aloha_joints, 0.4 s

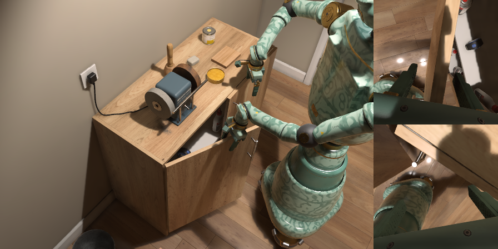R joints 24 66 -55 118 78 -88 75, 309 -327 391, 0 0 -100, 0 -100 0, 110. L joints 42 -11 -61 49 37 -86 98, 480 -45 321, 28 6 -96, 28 -96 3, 64. Torso joints 400. Camera 833 913 1715, -10 -61 -78, -99 14 2
[0.727, -0.199, -1.069, 0.851, 0.645, -1.494, 1.705, 0.58, 0.412, 1.148, -0.960, 2.059, 1.369, -1.541, 1.303, 1.00, 0.400]

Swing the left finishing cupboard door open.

[0.726, -0.199, -1.068, 0.854, 0.645, -1.497, 1.706, 0.23, 0.412, 1.148, -0.960, 2.059, 1.369, -1.541, 1.304, 1.00, 0.400]
